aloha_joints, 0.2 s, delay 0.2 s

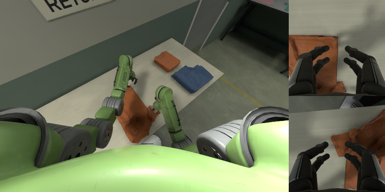R joints -19 -19 21 114 111 158 5, 349 -111 89, -1 1 -100, -57 82 1, 42, tips 19 -29 147, 18 29 147, -18 29 147, -18 -29 147. L joints -9 20 25 57 135 127 -92, 589 115 91, 0 1 -100, 57 -82 0, 40, tips 18 28 147, 18 -28 147, -18 -28 147, -18 28 147. Torso joints 779. Base. Head 0 63. Camera 101 -8 805, 45 0 -89, 0 -100 -1
[-0.153, 0.354, 0.438, 0.993, 2.348, 2.225, -1.605, 0.31, 0.018, 0.028, 0.147, 0.018, -0.028, 0.147, -0.018, -0.028, 0.147, -0.018, 0.028, 0.147, -0.330, -0.326, 0.375, 1.983, 1.942, 2.757, 0.095, 0.33, 0.019, -0.029, 0.147, 0.018, 0.029, 0.147, -0.018, 0.029, 0.147, -0.018, -0.029, 0.147, 0.779, 0.000, 0.000, 0.000, -0.001, 1.098]

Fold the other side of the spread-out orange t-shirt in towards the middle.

[-0.158, 0.364, 0.430, 0.983, 2.351, 2.218, -1.596, 0.31, 0.018, 0.028, 0.147, 0.018, -0.028, 0.147, -0.018, -0.028, 0.147, -0.018, 0.028, 0.147, -0.319, -0.322, 0.372, 1.980, 1.949, 2.752, 0.090, 0.33, 0.019, -0.029, 0.147, 0.018, 0.029, 0.147, -0.018, 0.029, 0.147, -0.018, -0.029, 0.147, 0.779, 0.000, -0.001, -0.001, -0.001, 1.098]
